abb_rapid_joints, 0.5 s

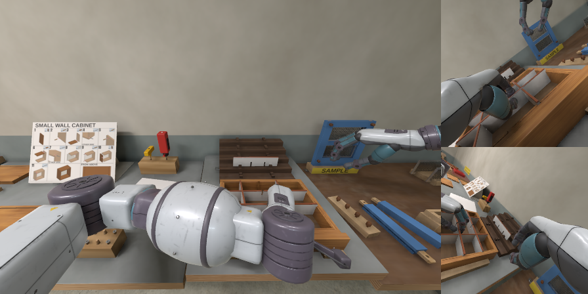R joints 126 96 -82 112 120 -44 -31, 647 -472 176, 29 23 -93, 74 56 37, 20, tips 22 52 151, 30 96 155, 6 90 155. L joints 113 13 -90 128 16 -96 86, 587 -219 42, 39 -13 -91, -85 33 -41, 0, tips 28 -71 143, 30 -90 156, 6 -83 155. Torso joints 288. Camera 267 -9 448, 89 -9 -44, -10 -100 0
T_ROB_R: MoveAbsJ [125.5,96.3,-81.5,112.3,119.5,-44.1,-30.6], vmax, fine, tool0;
T_ROB_R: g_MoveTo 20.4;
T_ROB_R: Set_thumb [22.5,52.3,151.4];
T_ROB_R: Set_index [29.6,95.7,154.9];
T_ROB_R: Set_middle [6.2,90.4,155.0];
T_ROB_L: MoveAbsJ [112.6,13.0,-90.4,127.8,16.3,-96.1,86.0], vmax, fine, tool0;
T_ROB_L: g_MoveTo 0.0;
T_ROB_L: Set_thumb [27.7,-70.6,142.9];
T_ROB_L: Set_index [30.0,-90.4,155.7];
T_ROB_L: Set_middle [6.0,-83.0,155.5];
Set_torso [287.9];

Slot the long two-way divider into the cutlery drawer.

T_ROB_R: g_MoveTo 20.2;
T_ROB_R: Set_thumb [22.4,52.5,151.3];
T_ROB_R: Set_index [29.6,95.8,154.9];
T_ROB_L: MoveAbsJ [112.3,13.0,-90.7,127.7,15.9,-96.0,86.1], vmax, fine, tool0;
T_ROB_L: g_MoveTo 17.7;
T_ROB_L: Set_thumb [23.2,-54.8,149.8];
T_ROB_L: Set_index [30.0,-98.0,155.8];
T_ROB_L: Set_middle [6.0,-88.1,155.5];
